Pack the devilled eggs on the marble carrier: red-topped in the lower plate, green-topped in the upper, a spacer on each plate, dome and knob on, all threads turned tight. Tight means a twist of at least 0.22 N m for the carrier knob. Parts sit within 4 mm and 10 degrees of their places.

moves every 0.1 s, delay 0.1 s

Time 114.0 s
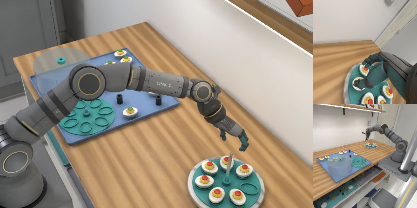C539 R557727485512598518582501443048t513509605i520570606m506570606e454661473

R462494556500477500500
R462496556500478500500
R462499557500478500500
R463500557500478501500
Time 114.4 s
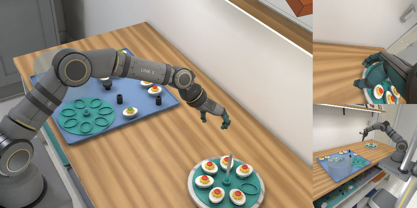C539 R543724505507598520594500467048t513509605i520570606m506570606e445653476

R463502557500478501500
R463503556500478501500
R462504556500478500500
R462505556500478500500
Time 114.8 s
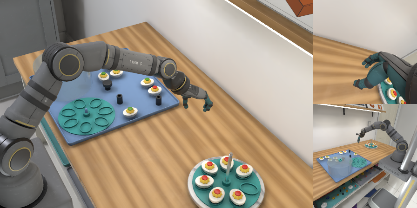C539 R530725524501598520600501492048t513509605i520570606m506570606e440651478

R462507557501478500500
R463508557501478500500
R463510556501478500500
R464512555500477500500
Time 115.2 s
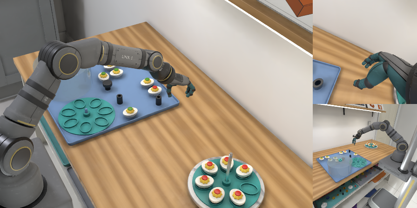C539 R517727544496598520598500518048t513509605i520570606m506570606e438652481

R465514554500477501500
R467517551500477501500
R470520546501478501500
R477522535501481500500
